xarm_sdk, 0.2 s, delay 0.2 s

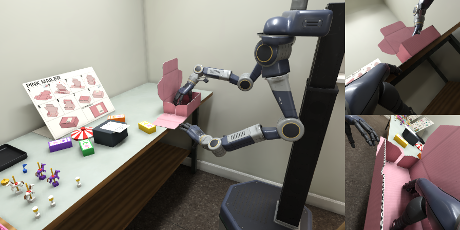R 583 -69 793, 4 4 -100, 42 91 5, 96, tips 14 -16 120, 21 105 125, 3 105 125, -13 105 122, -28 104 103. L 424 191 724, 64 -34 -68, -60 33 -73, 96, tips 15 12 123, 21 -106 124, 4 -107 125, -13 -122 115, -28 -103 103. Base. Camera -23 1152 1324, 45 -79 -41, -87 -49 -2
right.set_servo_cartesian([582.6, -69.1, 793.5, 176.9, 1.2, 155.4])
right.set_gripper_position(850)
right.move_thumb(13.9, -15.7, 120.0)
right.move_index(20.9, 104.7, 124.5)
right.move_middle(3.4, 105.4, 125.1)
right.move_ring(-12.5, 105.3, 122.0)
right.move_little(-27.9, 103.6, 102.6)
left.set_servo_cartesian([424.5, 190.6, 724.4, -133.1, 0.3, -118.4])
left.set_gripper_position(850)
left.move_thumb(15.0, 12.0, 123.0)
left.move_index(21.0, -105.5, 124.0)
left.move_middle(3.8, -106.5, 125.2)
left.move_ring(-13.5, -122.4, 115.4)
left.move_little(-27.8, -102.6, 103.1)
base.move(0.0, 0.0, 0.0)

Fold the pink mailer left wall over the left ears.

right.set_servo_cartesian([577.7, -73.6, 774.5, 180.3, 0.0, 156.0])
right.set_gripper_position(801)
right.move_thumb(10.0, -14.0, 120.8)
right.move_index(20.9, 104.9, 124.8)
right.move_middle(4.9, 85.3, 127.1)
right.move_ring(-12.5, 105.7, 122.0)
right.move_little(-27.7, 103.9, 102.5)
left.set_servo_cartesian([427.3, 191.0, 688.2, -127.5, 0.0, -116.0])
left.move_thumb(15.8, 11.9, 123.0)
left.move_index(20.9, -105.0, 124.4)
left.move_middle(3.9, -105.6, 125.2)
left.move_ring(-12.5, -104.8, 121.7)
left.move_little(-28.1, -104.4, 103.1)
base.move(-0.1, 0.0, 0.0)
